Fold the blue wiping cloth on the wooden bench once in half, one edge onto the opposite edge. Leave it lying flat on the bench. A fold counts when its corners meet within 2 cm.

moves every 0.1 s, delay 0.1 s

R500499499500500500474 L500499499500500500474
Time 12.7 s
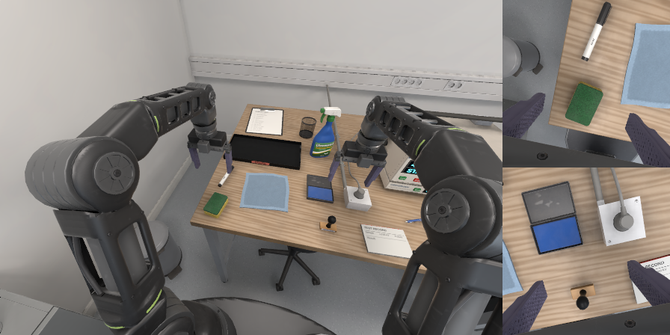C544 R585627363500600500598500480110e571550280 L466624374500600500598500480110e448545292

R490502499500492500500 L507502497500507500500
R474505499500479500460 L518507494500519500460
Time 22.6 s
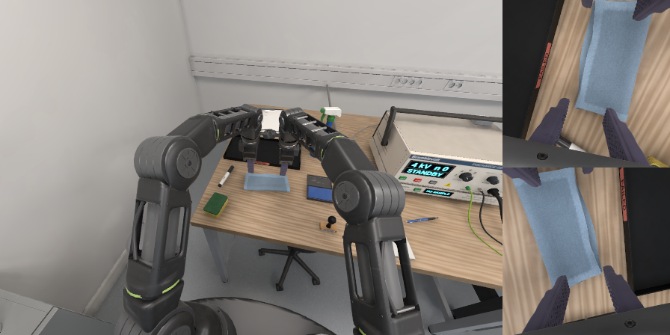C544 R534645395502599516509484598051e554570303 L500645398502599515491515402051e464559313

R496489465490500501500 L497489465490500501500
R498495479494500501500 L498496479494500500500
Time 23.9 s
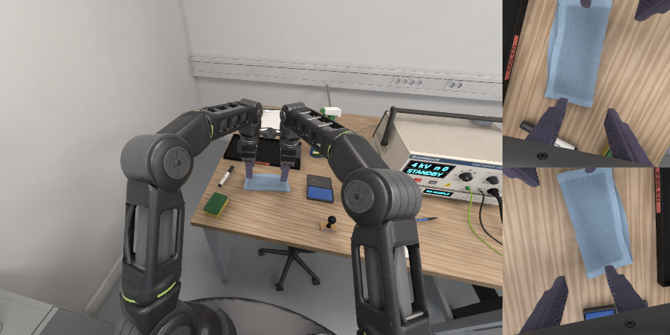C544 R532641383501600504509496599052e555565299 L499640387501600504491504401051e461556310

hold
hold
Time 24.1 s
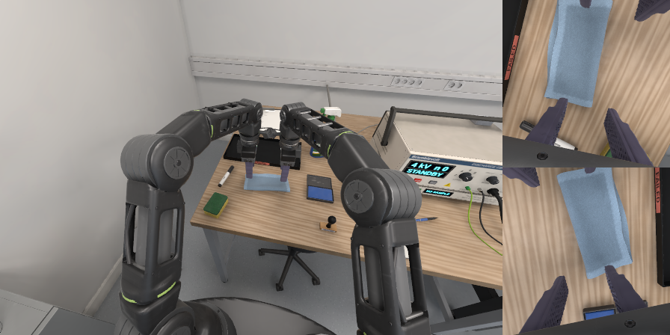C544 R532641384501600504509496599052e555565299 L499640387501600504491504401051e461556310

hold
hold
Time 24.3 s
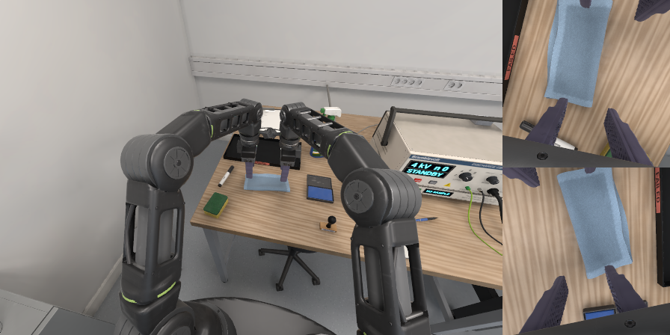C544 R532641384501600504509496599052e555565300 L499640387501600504491504401051e461556310

hold
hold
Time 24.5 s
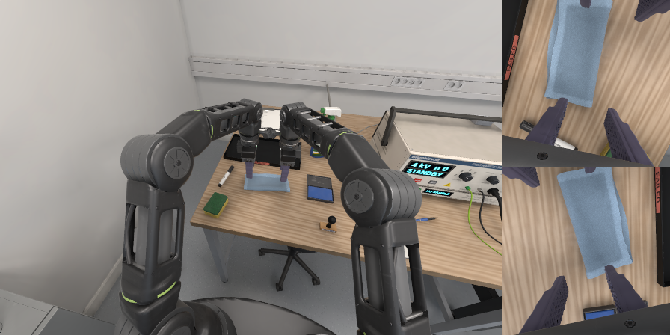C544 R532641384501600504509496599052e555565300 L499640387501600504491504401051e461556310

done
